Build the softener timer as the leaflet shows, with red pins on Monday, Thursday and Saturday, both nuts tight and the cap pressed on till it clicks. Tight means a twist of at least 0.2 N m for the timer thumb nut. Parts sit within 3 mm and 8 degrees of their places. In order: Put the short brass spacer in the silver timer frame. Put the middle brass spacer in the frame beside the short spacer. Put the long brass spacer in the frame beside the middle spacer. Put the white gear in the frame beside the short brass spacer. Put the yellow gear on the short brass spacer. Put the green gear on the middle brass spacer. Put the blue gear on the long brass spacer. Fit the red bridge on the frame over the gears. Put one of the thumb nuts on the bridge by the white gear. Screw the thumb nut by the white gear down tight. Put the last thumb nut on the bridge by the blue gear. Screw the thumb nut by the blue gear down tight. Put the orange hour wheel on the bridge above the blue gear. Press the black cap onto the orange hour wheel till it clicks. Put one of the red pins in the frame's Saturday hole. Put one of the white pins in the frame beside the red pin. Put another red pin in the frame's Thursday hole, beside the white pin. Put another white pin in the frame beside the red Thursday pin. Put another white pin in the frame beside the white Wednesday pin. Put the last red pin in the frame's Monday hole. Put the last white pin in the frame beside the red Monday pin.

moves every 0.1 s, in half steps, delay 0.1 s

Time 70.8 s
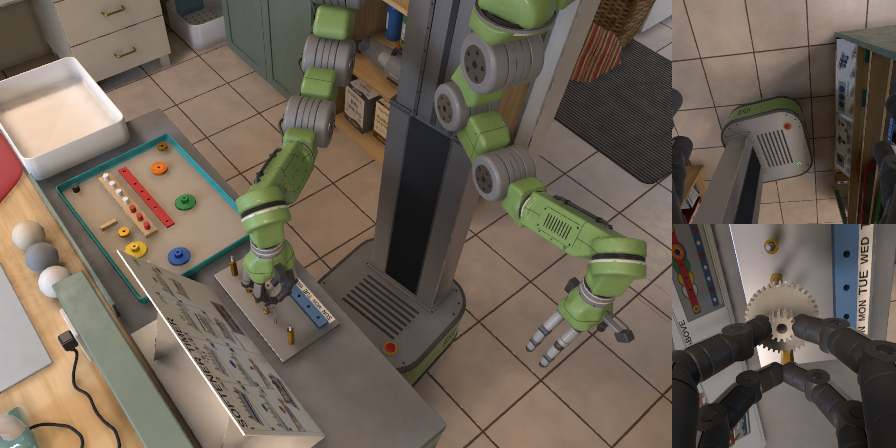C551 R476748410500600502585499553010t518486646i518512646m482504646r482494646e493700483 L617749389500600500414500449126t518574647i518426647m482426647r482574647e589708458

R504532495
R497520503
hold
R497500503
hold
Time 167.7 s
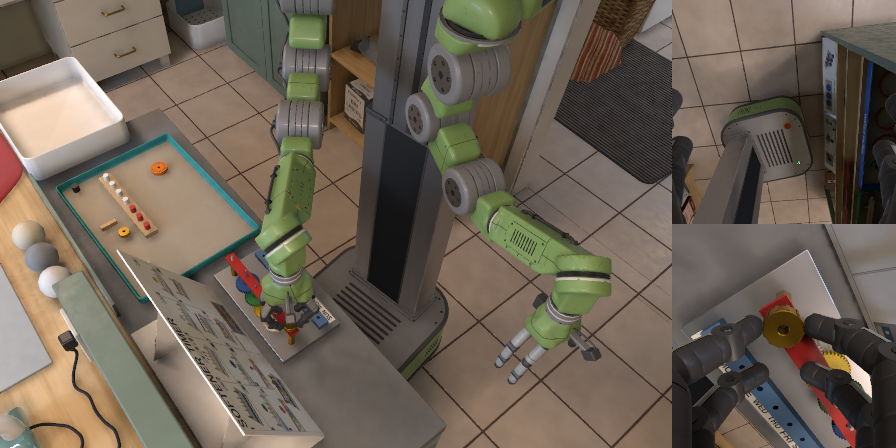C551 R484758404500600500401500487024t519480646i518520646m482518647r482482646e487699481 L601749381500600500414500449126t518574647i518426647m482426647r482574647e573708449

R517498498500618500500t499500500i500499500r500501500
R517498495499622502500t500503499i500495498m500495498r500505498
R515498491499624502500t500507497i500490496m500490496r500510496
R513500490500624500500t501509496i500487495m500488495r500512495
R508498486498624499500t500508497i500488496m500492497
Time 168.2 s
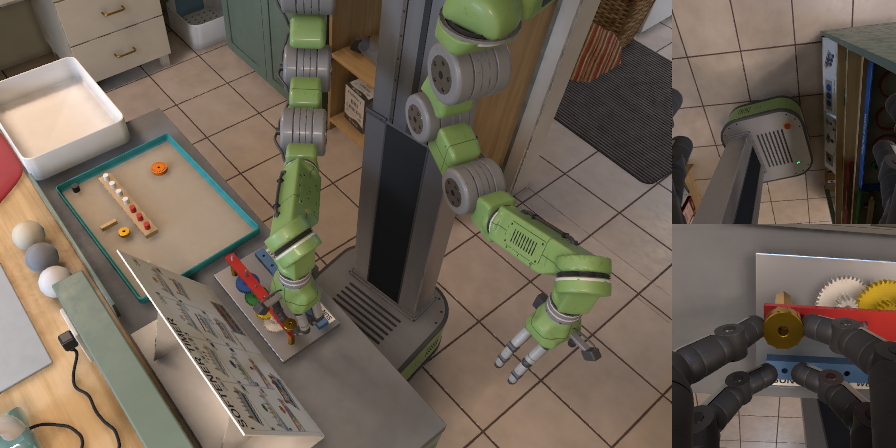C551 R488758402500600500440499580020t518482646i518518646m482510644r482489644e489703479 L601749381500600500414500449126t518574647i518426647m482426647r482574647e573708449

R505498484498624499500t500508497i500488496m500495498
R503498484500624500500t500508498r500503499
R497498485500624500500i500487496
R493498487499624502500m500497499
R490498487499624502500
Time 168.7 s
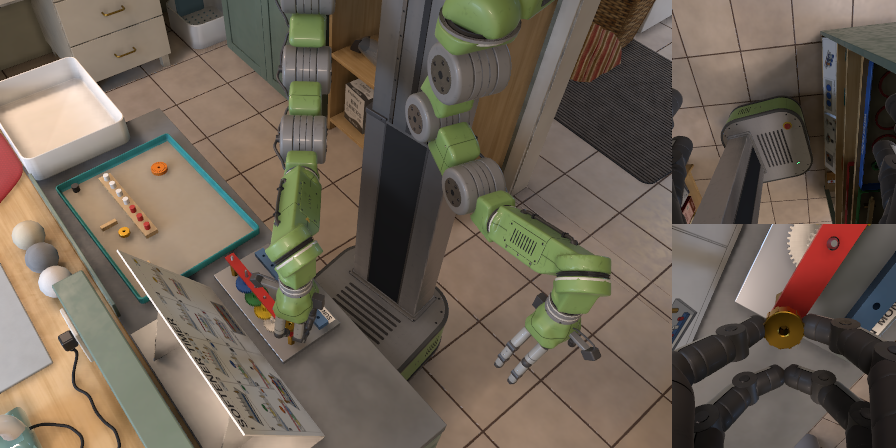C551 R488758397500600500544500590019t518483646i518518646m482506643r482493643e489703474 L601749381500600500414500449126t518574647i518426647m482426647r482574647e573708449

R488498490500624500500
R485498493500624500500
R483498496500624500500
R482498501499624502500
R481498505499622502500
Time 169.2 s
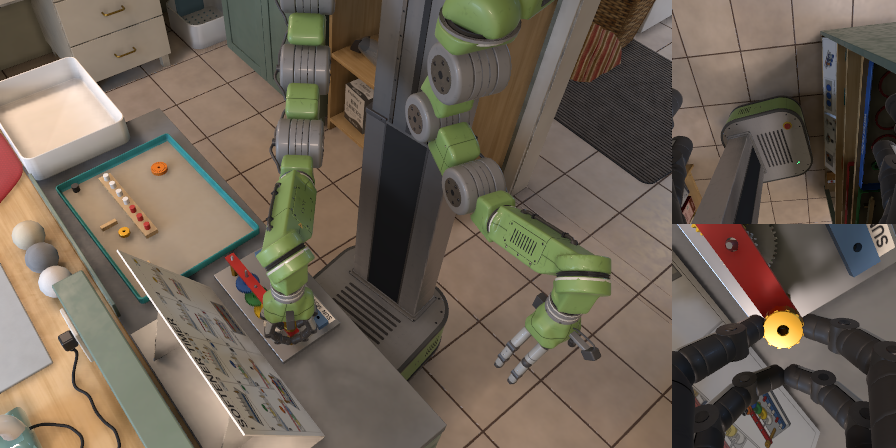C551 R484758395500600501600500502019t518482646i518518646m482506643r482493643e488703471 L601749381500600500414500449126t518574647i518426647m482426647r482574647e573708449

R483498509499624502500
R484498513498624499500
R486500517498624499500
R489500520500624500500
R492500519502624501500
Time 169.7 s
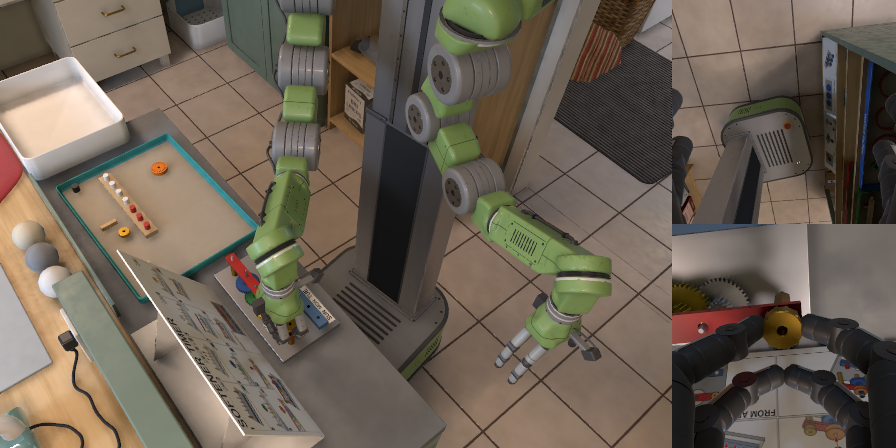C551 R480758397500600500547500412019t518482647i518517646m482506643r482493643e486707473 L601749381500600500414500449126t518574647i518426647m482426647r482574647e573708449

R498500522500624500500
R501498521500616500500
R502498514500574500500t500509496i499489496
R499500507500530500500
hold
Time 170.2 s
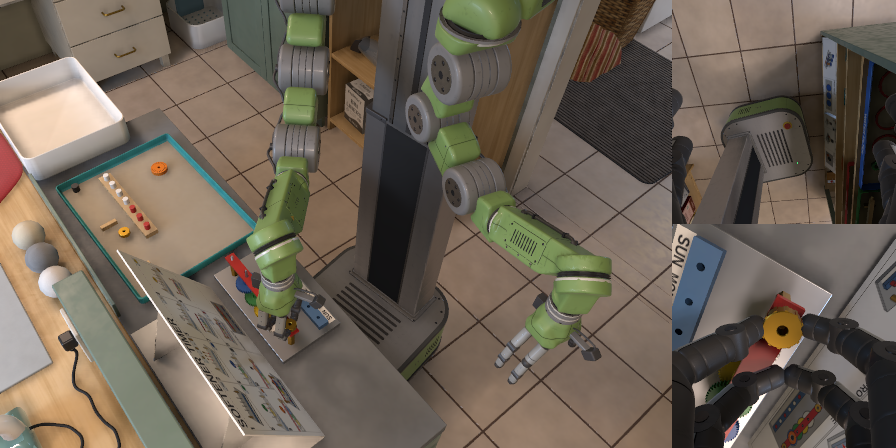C551 R480758401500600500462500407019t518482646i518517646m482506643r482493643e486711476 L601749381500600500414500449126t518574647i518426647m482426647r482574647e573708449

hold
R499498502500494500500t500507497i500492497m500498499
R499496502500486500500t500502499i500497499m500499500r500501500
R498494499500466500500t500499500i500501500m500501500r500499500
R497494495500442500500t500499500i500501500
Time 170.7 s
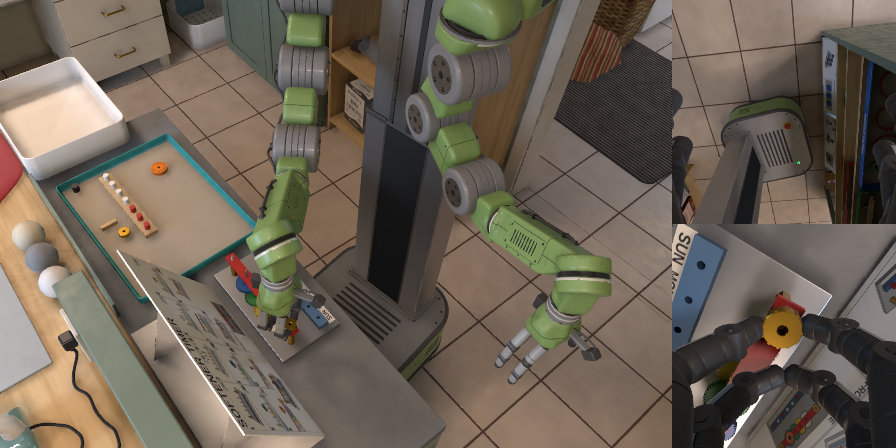C551 R480758400500600500468500405021t518481646i518518646m482507643r482493643e486711476 L601749381500600500414500449126t518574647i518426647m482426647r482574647e573708449

R499490489500414500500t500498500i500501500m500502500r500498500
R503488487500394500500t500498500i500502500m500503500r500497500
R506490487500384500500t500496500i500504500m500508501r500492501
R507494488500382500500t500496500m500512502r500489502
R512496489498382499500t500498500m500512503r500489503
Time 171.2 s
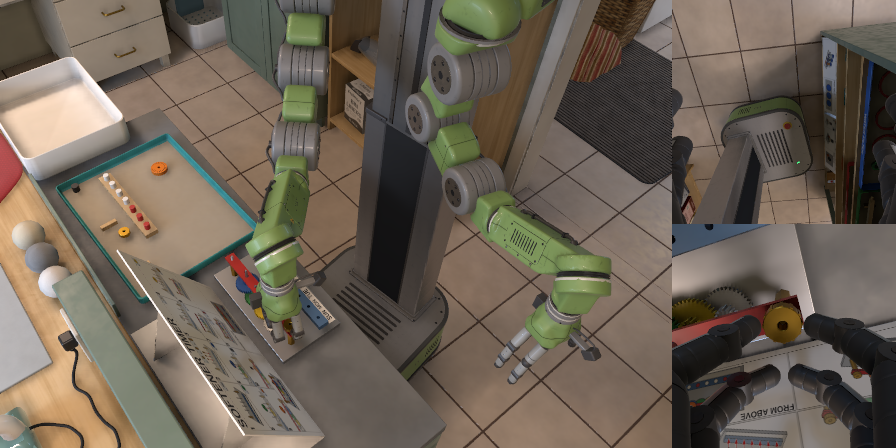C551 R480756397500600501550501413029t518477646i518522646m482512643r482488643e486707473 L601749381500600500414500449126t518574647i518426647m482426647r482574647e573708449

R515496491498382499500m500509502r500491502
R515498497500382500500m500505502r500494502
R518498499500382500500m500503501
R519500502500382500500
R518498507498384499500
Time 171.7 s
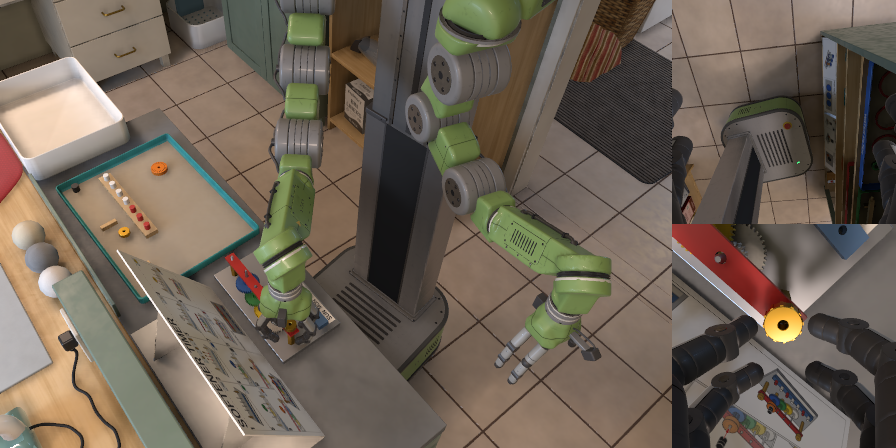C551 R484756394500600501600500500032t518476646i518524646m482523646r482477646e487703471 L601749381500600500414500449126t518574647i518426647m482426647r482574647e573708449

R515498510498384499500
R514498514500382500500
R512498517500382500500
R511498519500382500500
R507500521500382500500
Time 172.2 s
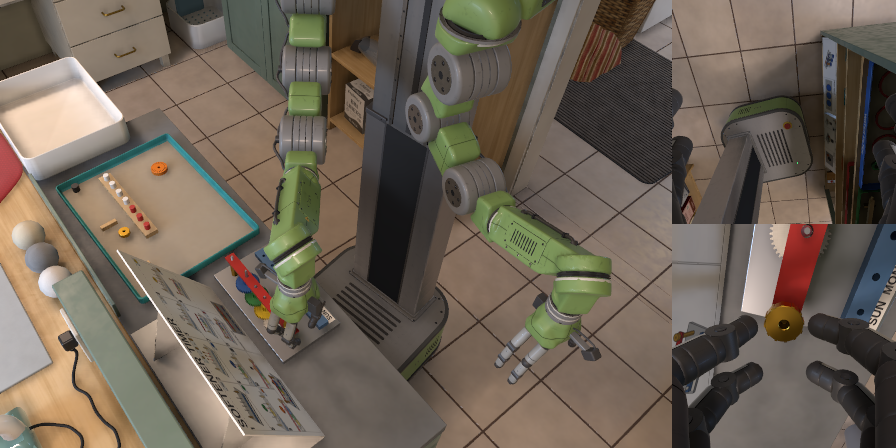C551 R488756397500600500550500587032t518476646i518524646m482523646r482477647e489703473 L601749381500600500414500449126t518574647i518426647m482426647r482574647e573708449

R502498520500382500500
R498498522500382500500
R494498521500382500500
R489500520500382500500
R489500517500382500500
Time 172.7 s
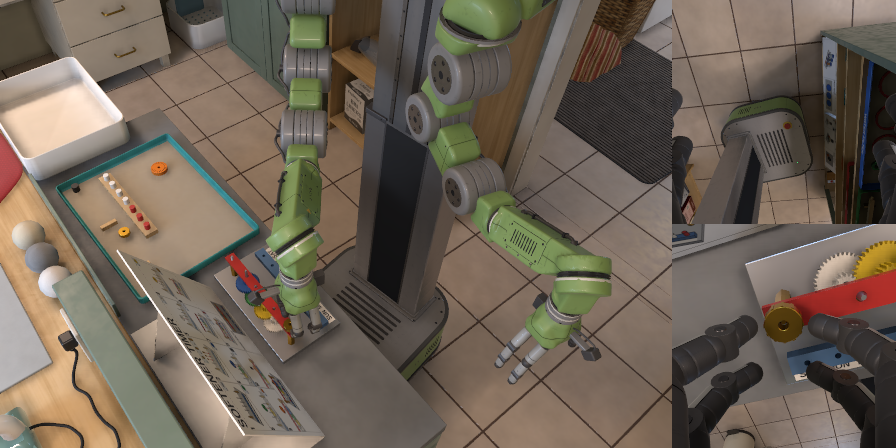C551 R488756401500600500450500586032t518476646i518524646m482523646r482477647e490703478 L601749381500600500414500449126t518574647i518426647m482426647r482574647e573708449

R486502514500382500500
R484504510500382500500
R484508507500384500500
R483508505500392500500
R489506504500428500500
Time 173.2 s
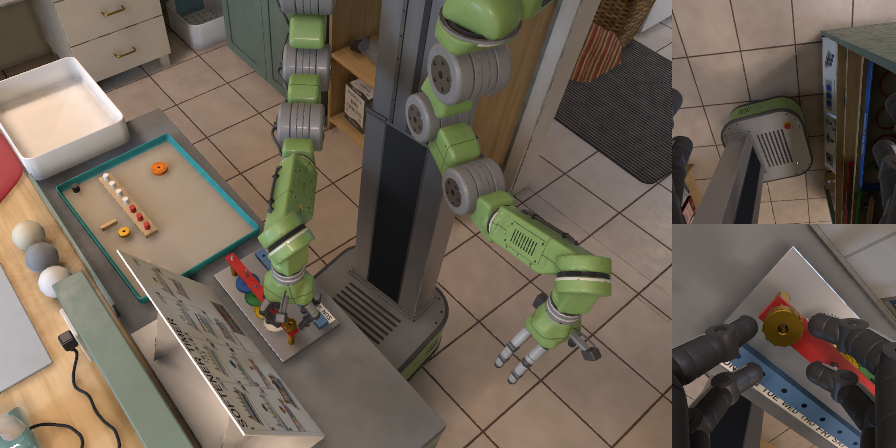C551 R484757403500600500400500500032t518476646i518524646m482523646r482477647e488701481 L601749381500600500414500449126t518574647i518426647m482426647r482574647e573708449

hold
hold
R500498503500500500500
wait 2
R500498503500502500500t500502500i500498500m500497500r500503500
Rt500504500i500496500m500495500r500505500
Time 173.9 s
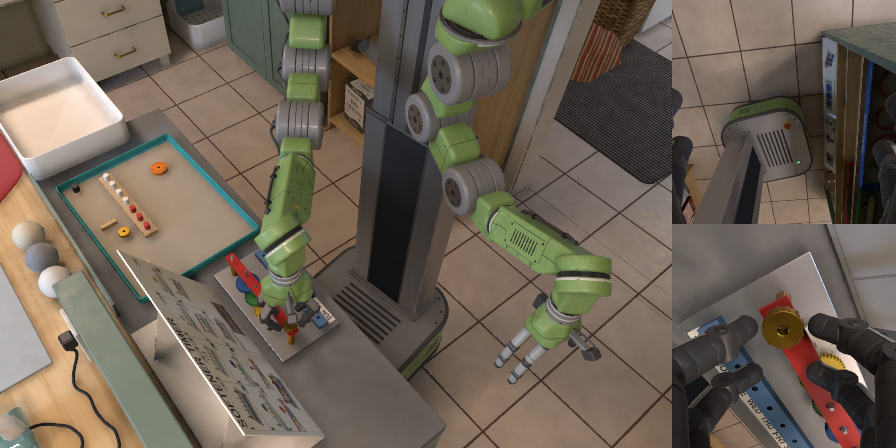C551 R483758403500600500402500478032t518476646i518524646m482523646r482477647e487700481 L601749381500600500414500449126t518574647i518426647m482426647r482574647e573708449

R500496503500504500500t500504500i500496500
R502498504500514500500t500504500i500496500m500495500r500505500
R507498503500552500500t500504500i500496500r500504500
R513500503500590500500t500501500i500499500m500498500r500502500
R516498500500610500500t500504499i500494498m500494498r500506498
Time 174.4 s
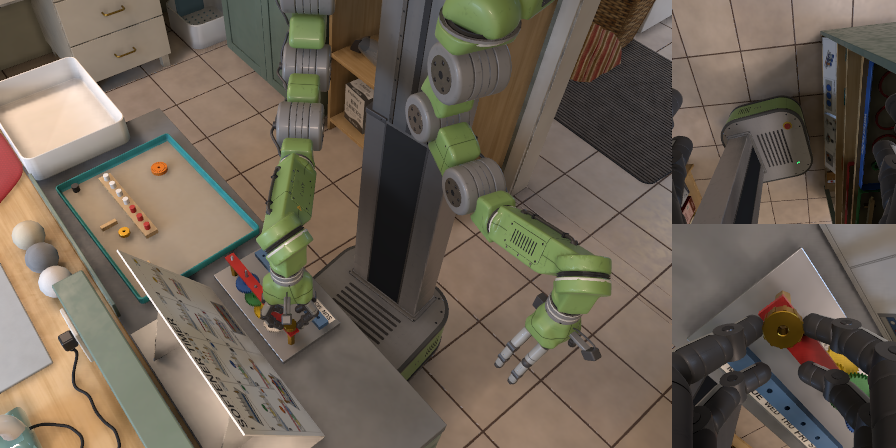C551 R484758403500600500400500503023t518480647i518519647m482517647r482483647e488700480 L601749381500600500414500449126t518574647i518426647m482426647r482574647e573708449

R515498497499612502500t500507497i500489496m500490496r500510496
R516498493499614502500t500509496i500487495m500489495r500511495
R513498490500614500500t500510497i500487496m500491497r500509497e506498487 Le501502498
R510498488498614499500e503498484
R507498488498614499500t500508498e503498484
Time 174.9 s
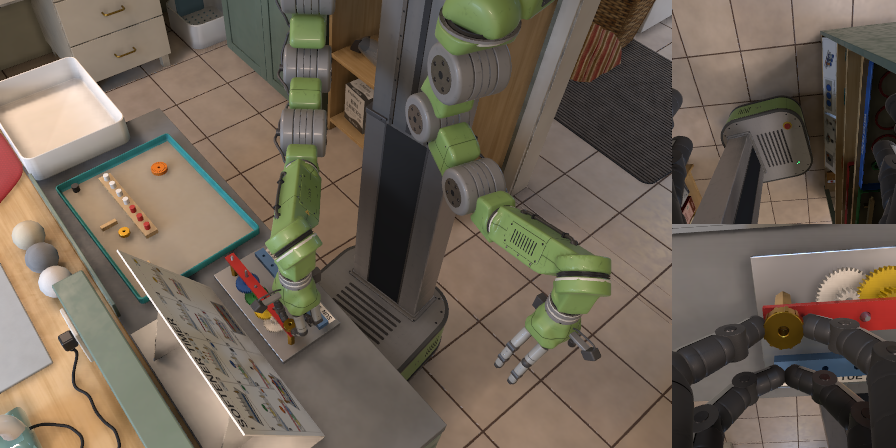C551 R488758401500600501449499586019t518483646i518518646m482507643r482493643e489703478 L601749381500600500414500449126t518574647i518426647m482426647r482574647e573709449

R503498487499614502500i500486495e501502483 Le500500497
R498498486500614500500
R496498486500614500500
R493498487500614500500
R489498488499614502500
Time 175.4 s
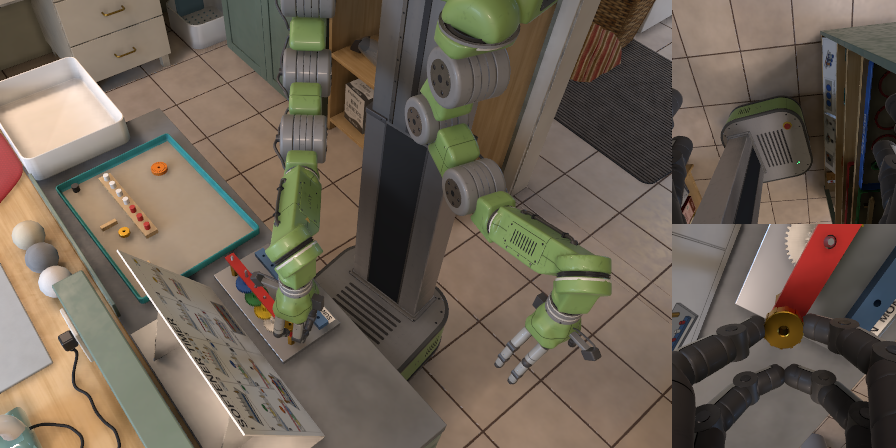C551 R488758397500600500546500589019t518483646i518518646m482507643r482493643e489703474 L601749381500600500414500449126t518574647i518426647m482426647r482574647e573709449

R488498490499614502500i500487496
R485498493498614499500
R484498497498614499500
R482498501500614500500
R482500503500614500500
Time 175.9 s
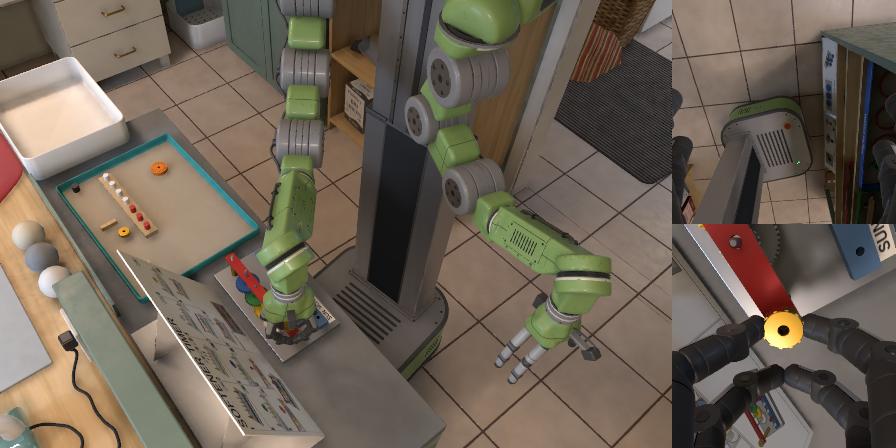C551 R485758395500600500600500507019t518483646i518518646m482507643r482493643e488704472 L601749381500600500414500449126t518574647i518426647m482426647r482574647e573709449

R484500507499614502500t500507497i500489496m500499499r500501499
R484498510499616502500
R486500514500614500500m500499500r500501500
R488500516500614500500t500508497i500488496m500498499r500502499
R491498518500614500500t500509497m500497499r500503499
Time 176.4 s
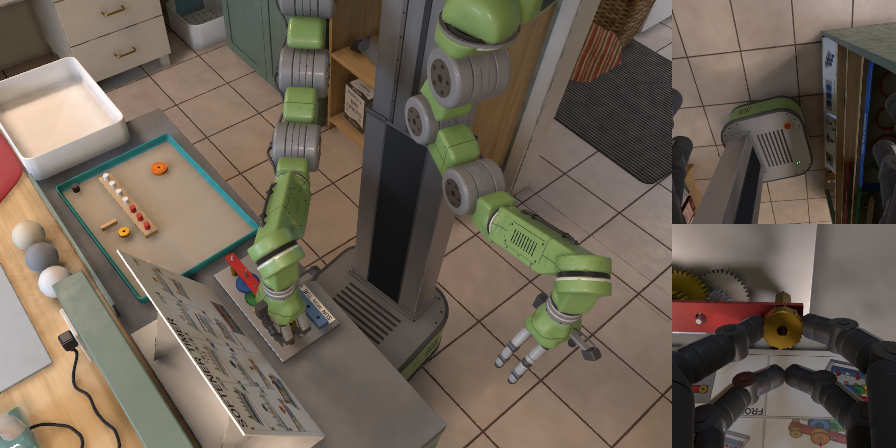C551 R481758396500600500559500419019t518482646i518517646m482507643r482493643e486707473 L601749381500600500414500449126t518574647i518426647m482426647r482574647e573709449

R495498519500614500500
R498500522500614500500
R501500518500608500500
R502500514500570500500
hold
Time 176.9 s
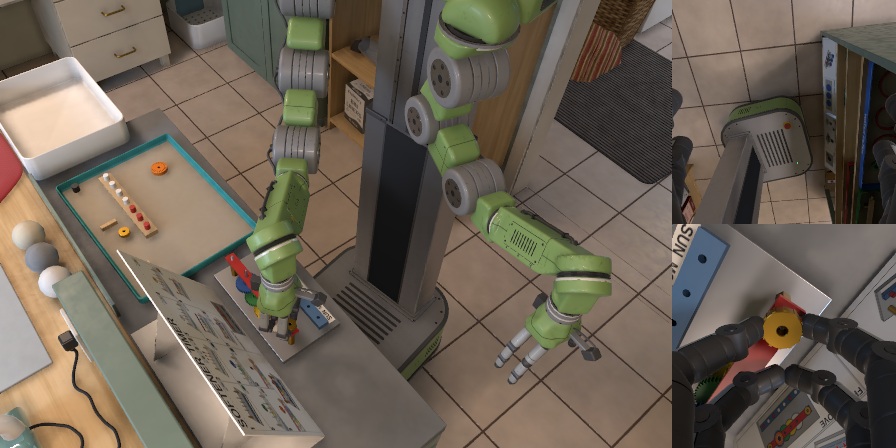C551 R480758400500600500466500406019t518482646i518517646m482507643r482493643e486712476 L601749381500600500414500449126t518574647i518426647m482426647r482574647e573709449

R499498504500504500500
hold
Rt500507498i499490497m500498499r500502499
R499498502500496500500t500502499i500497499m500499500r500501500
R499498502500488500500t500499500i500501500m500501500r500499500
R498496499500466500500t500499500m500502500r500498500
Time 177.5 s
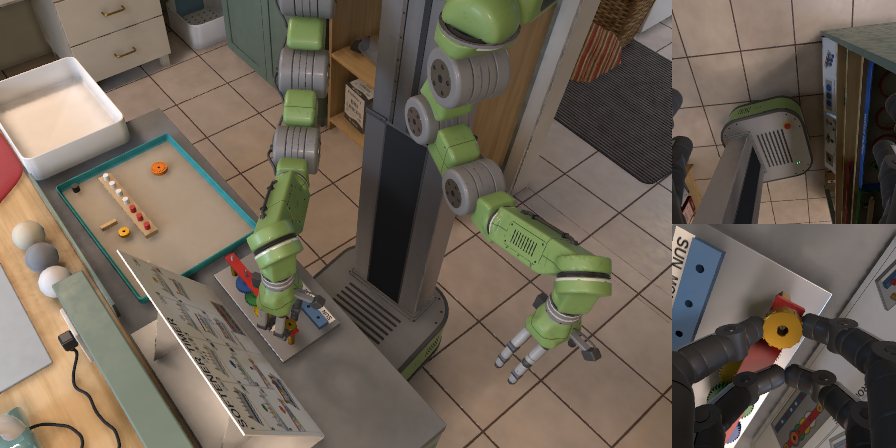C551 R480758401500600500463500407020t518481647i518518646m482507643r482493643e486712476 L601749381500600500414500449126t518574647i518426647m482426647r482574647e573709449

R497494495500440500500t500498500i500502500m500502500r500498500
R499490489500412500500t500498500i500502500m500503500r500497500
R503488487500394500500t500495500i500505500m500508501r500492501
R506490487500386500500t500495500i500505500m500512502r500488502
R507494488500384500500t500497500i500503500m500511503r500489503
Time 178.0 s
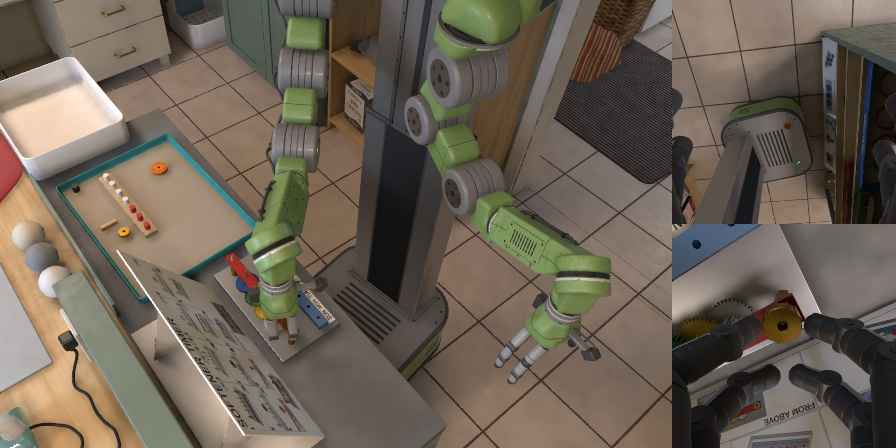C551 R480756398500600500531500405029t518477647i518522647m482512644r482488644e486709474 L601749380500600500414500449126t518574647i518426647m482426647r482574647e573709449

R512496489498382499500t501500500m500509502r500491502
R515498491498382499500t500501500
R515500497500382500500m500503501r500497501
R517498498500382500500
R519498502500384500500
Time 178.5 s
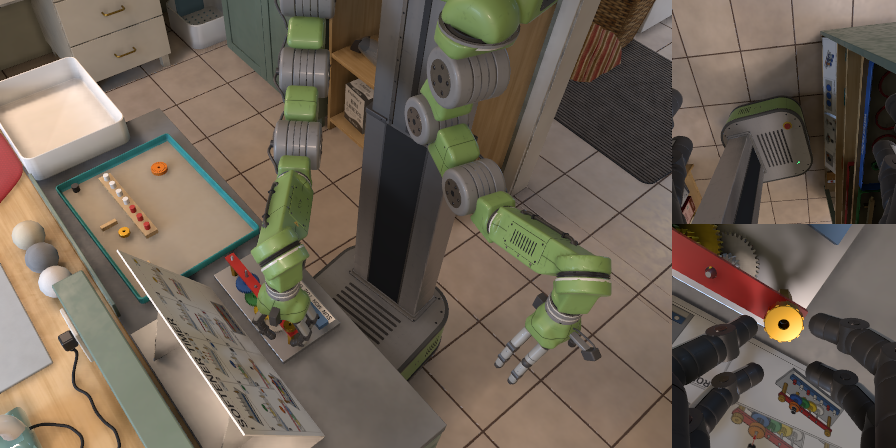C551 R483756395500600500598500479033t518476647i518524647m482523646r482477646e487704471 L601749381500600500414500449126t518574647i518426647m482426647r482574647e573709449

R518498507498384499500
R517498511500384500500
R514498514500382500500
R513498516500382500500
R509498517500382500500e506494512
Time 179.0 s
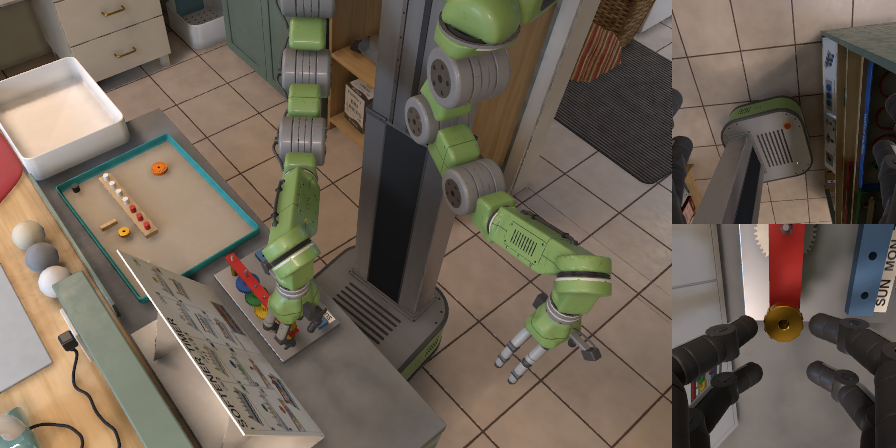C551 R487756396500600500567500574033t518476647i518524647m482524647r482476647e489703472 L601749381500600500414500449126t518574647i518426647m482426647r482574647e573709449

R505498519498384499500
R504500521500384500500
R498500522500384500500
R495496519500382500500
R491498518500382500500
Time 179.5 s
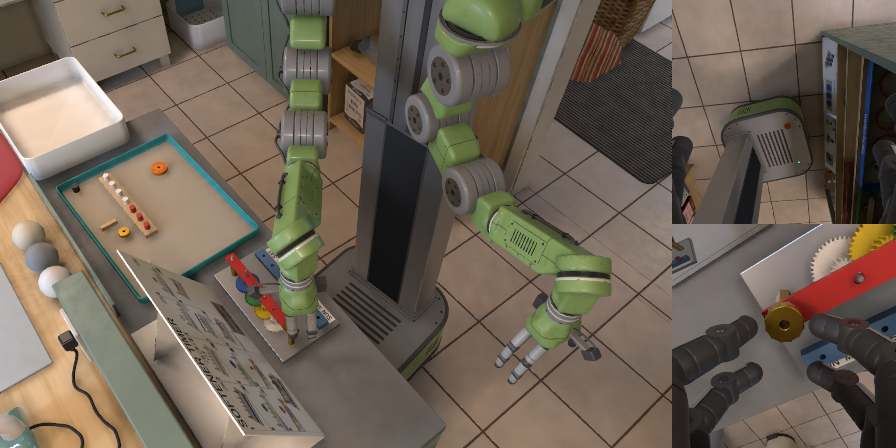C551 R488756400500600500471500596033t518476647i518524647m482524647r482476647e490702477 L601749381500600500414500449126t518574647i518426647m482426647r482574647e573708449

R489500517500382500500
R488502516500382500500
R484506513500382500500
R483508509500384500500
R483508505500392500500
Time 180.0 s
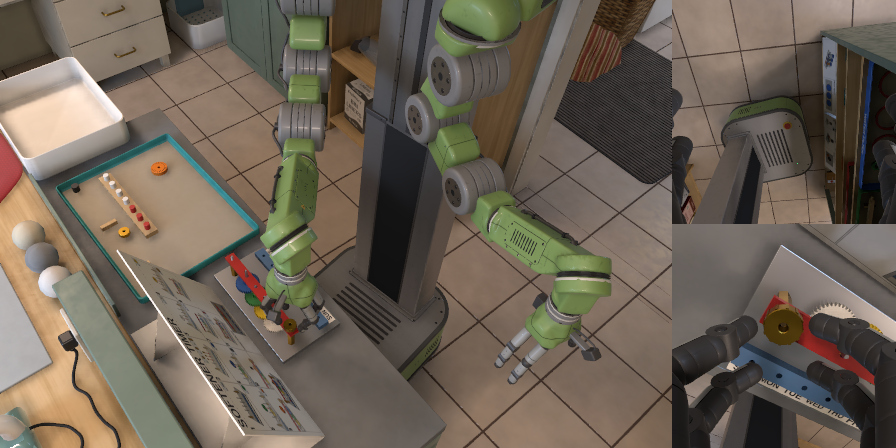C551 R485757403500600500402500522033t518476647i518524647m482524647r482476647e488701480 L601749381500600500414500449126t518574647i518426647m482426647r482574647e573708449

R490504502500430500500
R496500502500472500500e498484496 Le501502498
hold
R500498503500500500500
hold
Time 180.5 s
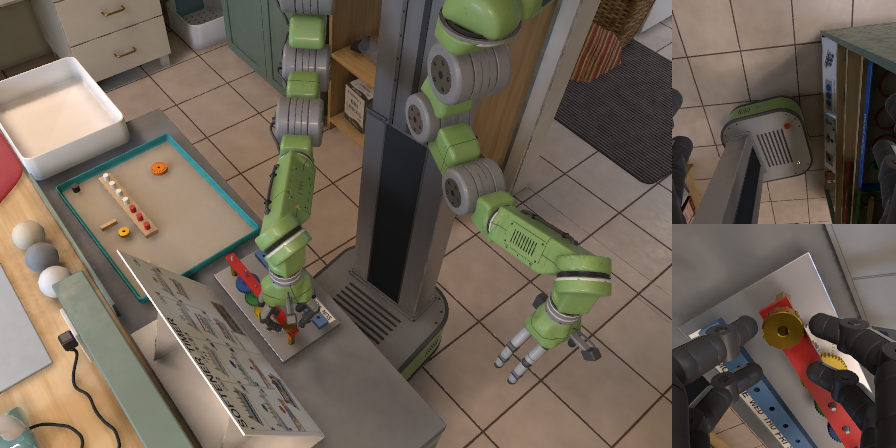C551 R483758403500600500402500481033t518476647i518524647m482524647r482476647e487697481 L601749381500600500414500449126t518574647i518426647m482426647r482574647e573709449

Rt500503500i500497500m500497500r500503500
R499498504t500506500i500495500m500495500r500505500
R499498504500502500500i500495500m500495500r500505500
R499498504500506500500t500505500i500495500m500495500r500505500
R502498504500516500500t500502499i500497499m500497499r500503499
R507498503500554500500t500506497i500492497m500493497r500507497
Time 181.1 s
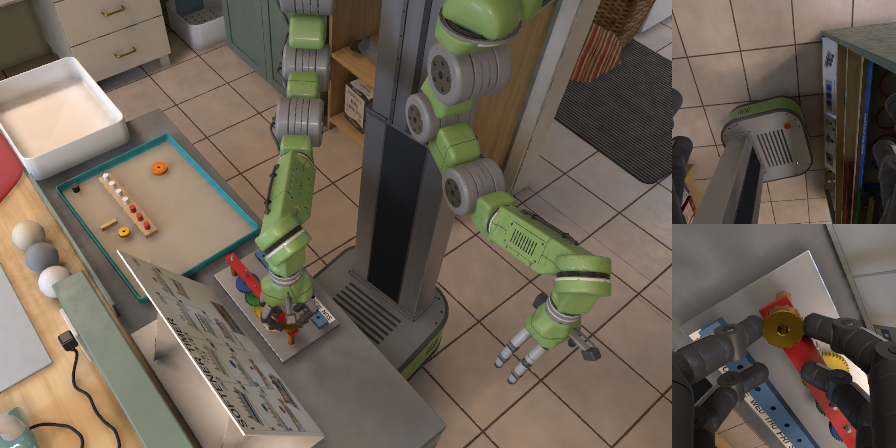C551 R483758404500600500402500482023t518481647i518520647m482519647r482481647e487698481 L601749381500600500414500449126t518574647i518426647m482426647r482574647e573709449

R514498501499594502500t500509496i500488495m500489495r500511495
R517498498499616502500i500487495m500490496r500511496
R517498495498622499500t501510497m500493498
R515498491498624499500
R512498489500624500500
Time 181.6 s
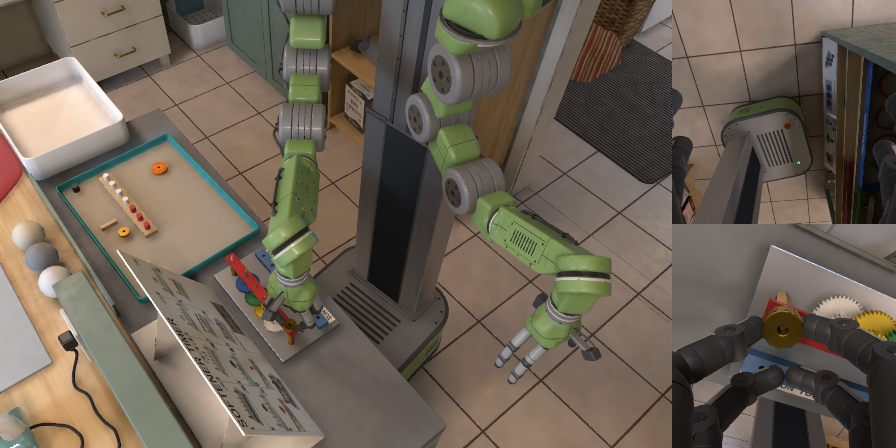C551 R487758403500600500418500557020t518482646i518518646m482508642r482493642e489701480 L601749381500600500414500449126t518574647i518426647m482426647r482574647e573709449

R507498485500622500500t500509497
R504498485500622500500
R500498484499624502500
R496498486499624502500
R493498487500622500500
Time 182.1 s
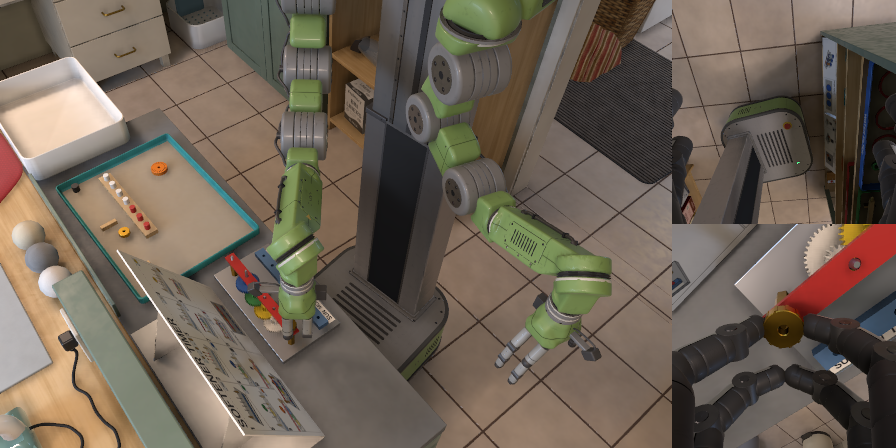C551 R489758398500600500512500599020t518482646i518518646m482507643r482493642e490703476 L601749380500600500414500449126t518574647i518426647m482426647r482574647e573709449

R489498488500622500500
R485498490500622500500
R484498495499624502500
R481496498499624502500
R480498502500622500500
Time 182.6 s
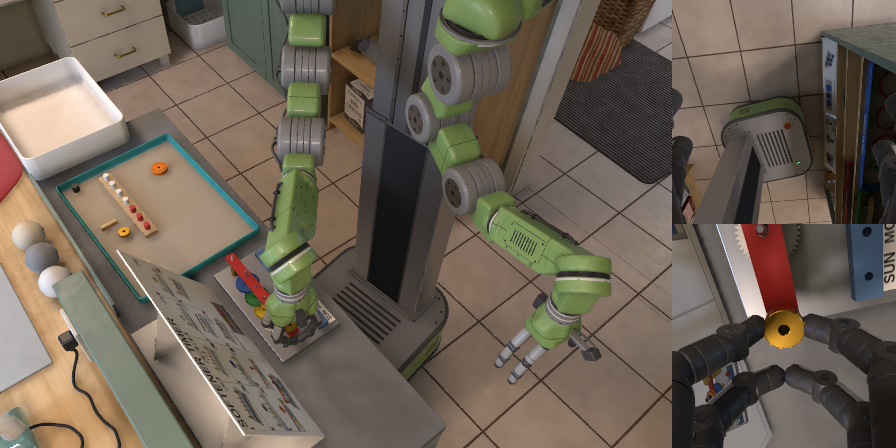C551 R486758395500600500594500535020t518482646i518518646m482507643r482493642e488703472 L601749380500600500414500449126t518574647i518426647m482426647r482574647e573709449

R482498506498622499500
R483498512500622500500
R486498514500622500500
R488498516500622500500
R489498520500624500500
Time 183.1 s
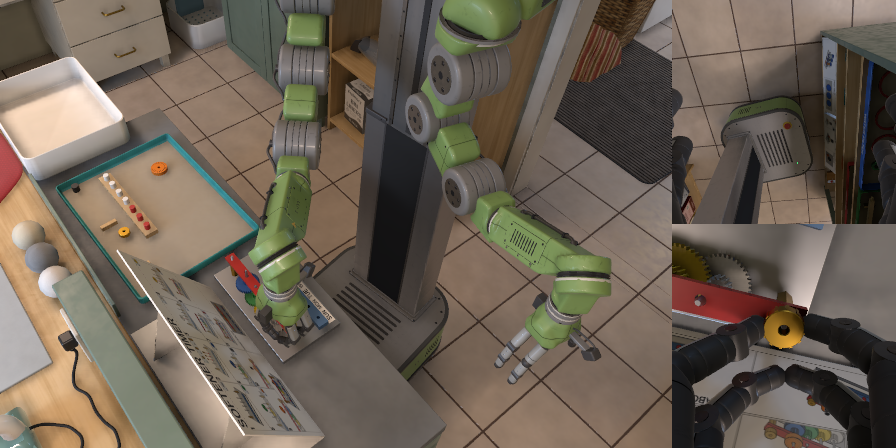C551 R481758396500600500574500433020t518482646i518518646m482507643r482493642e486705472 L601749381500600500414500449126t518574647i518426647m482426647r482574647e573709449

R494498521500624500500
R498498522500622500500
R501498521500614500500
R502498514500574500500
R502498507500530500500
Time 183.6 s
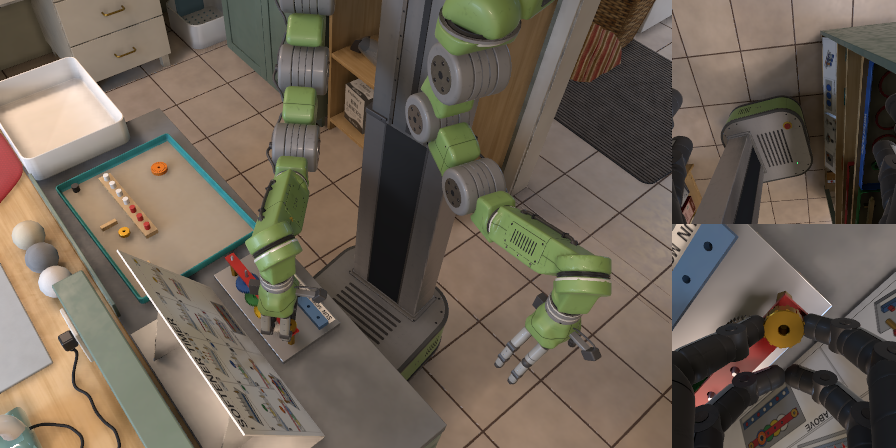C551 R480758400500600500477500403020t518482646i518518646m482507643r482493642e486711476 L601749381500600500414500449126t518574647i518426647m482426647r482574647e573709449

hold
hold
R499498502500494500500t500507498i500490497r500501500
R499496502500486500500t500502499i500497499m500499500
R500494497500466500500t500499500i500501500m500501500r500499500
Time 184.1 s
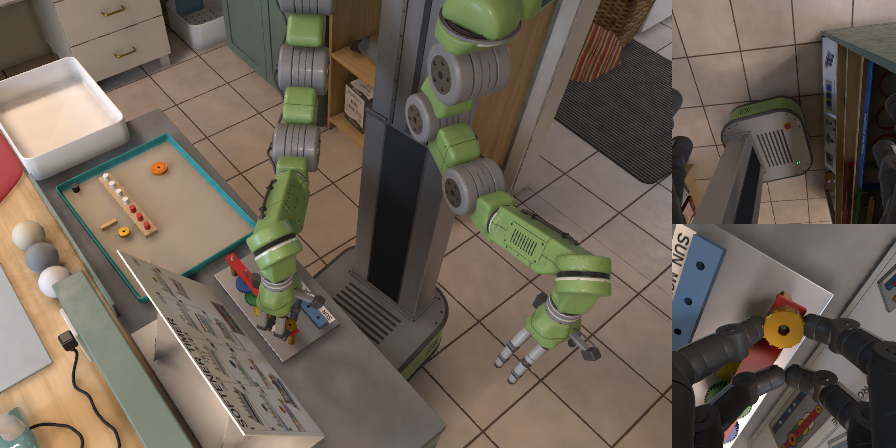C551 R480758401500600500465500406020t518482646i518518646m482507643r482493642e486711476 L601749381500600500414500449126t518574647i518426647m482426647r482574647e573709449

R498492493500442500500t500499500i500501500m500502500
R499490489500414500500t500498500i500502500m500503500r500498500
R502488488500394500500t500498500i500503500m500503500r500497500
R506490487498384499500t500495500i500505500m500508501r500492501
R507494488498382499500m500510503r500489503
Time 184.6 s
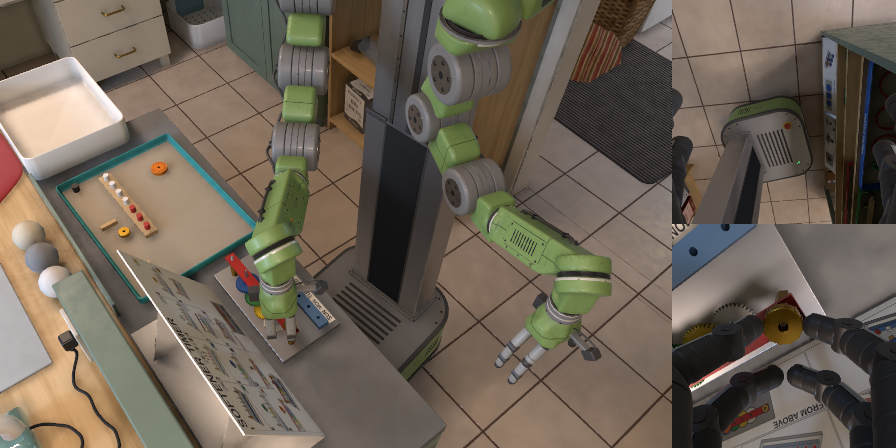C551 R480757398500600500523501403025t518479647i518521646m482510643r482491643e486708474 L601749381500600500414500449126t518574647i518426647m482426647r482574647e573709449

R510498490500382500500t500498500i500502500m500511503r500489503
R515498494500382500500r500491503
R517498495500382500500m500505501
R518498499498384499500m500503501
R517498504500384500500r500498500
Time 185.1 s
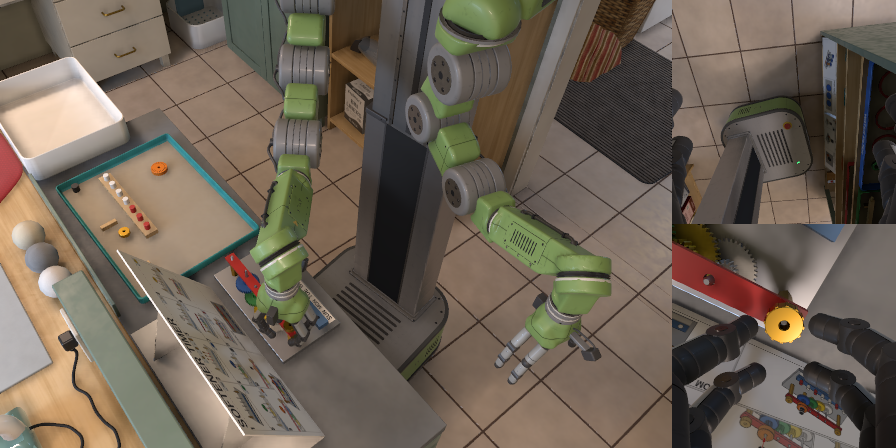C551 R483756395500600501596500472032t518476647i518524646m482522646r482478646e487703471 L601749380500600500414500449126t518574647i518426647m482426647r482574647e573709449

R518498507500384500500
R515498510500382500500m500501500r500499500
R516498512498382499500
R512500517498382499500
R509498517500382500500
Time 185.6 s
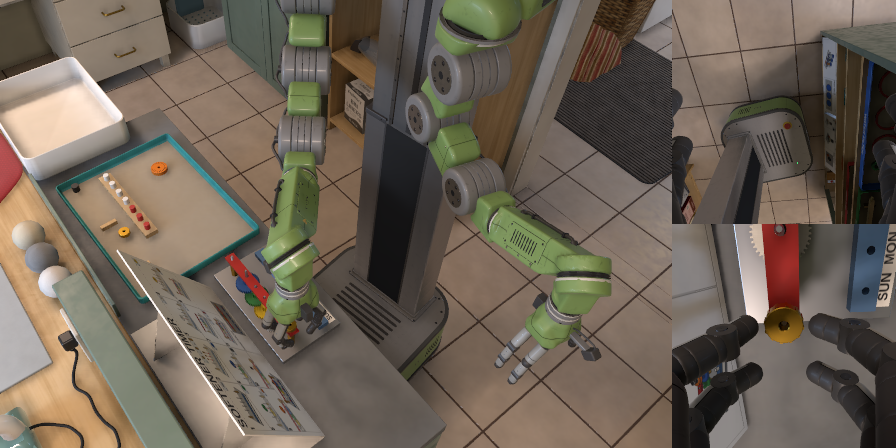C551 R487756396500600500573500568032t518476647i518524646m482524646r482476646e489702473 L601749381500600500414500449126t518574647i518426647m482426647r482574647e573709449

R505498519500382500500
R502498520500384500500
R498500522500384500500
R495498522500382500500
R492498519500382500500
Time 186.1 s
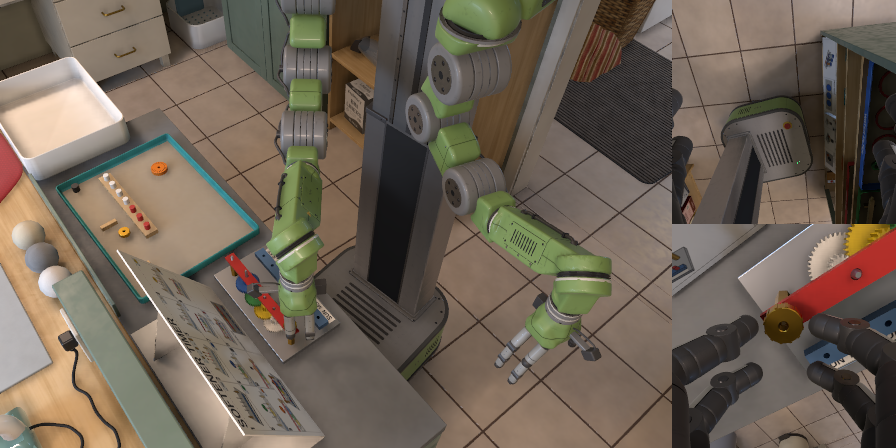C551 R488756400500600500478500597032t518476647i518524646m482524646r482476646e490702477 L601749381500600500414500449126t518574647i518426647m482426647r482574647e573709449

R489500517500382500500
R486502514500382500500
R484506510500382500500
R482508506500384500500
R483508505500392500500
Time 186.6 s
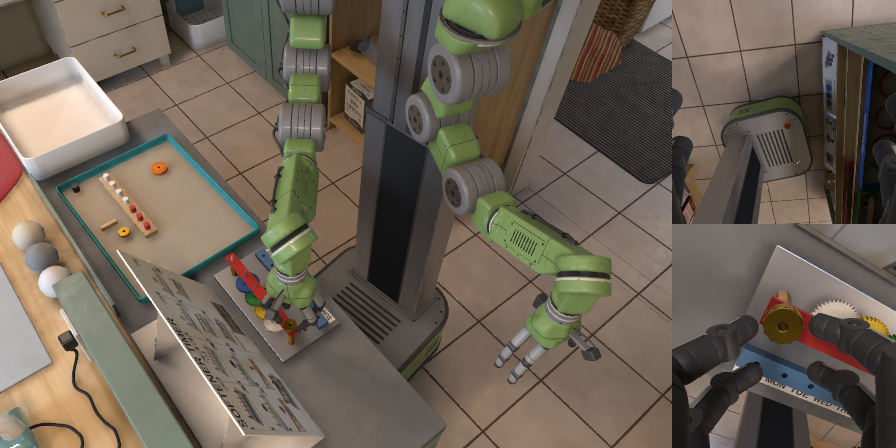C551 R486757403500600500404500529032t518476647i518524646m482524646r482476646e488700481 L601749381500600500414500449126t518574647i518426647m482426647r482574647e573709449

R489504504500430500500
R495500503500470500500
hold
R500498503
Rt500503500i500498500m500498500r500502500
